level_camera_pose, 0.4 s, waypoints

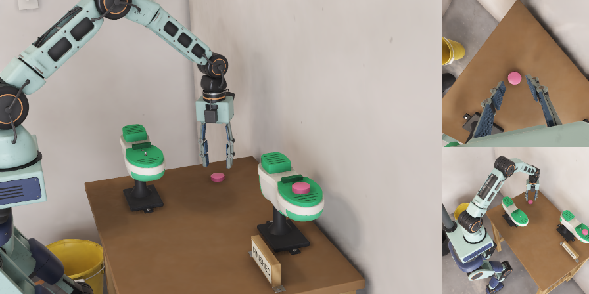R -49 815 1940, 0 100 -1, 96 0 -26, 57. Camera 876, -2 37 93, 100 5 0
R488704735500600499596500474057

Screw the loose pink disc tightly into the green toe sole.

R487713735500600499596500473057
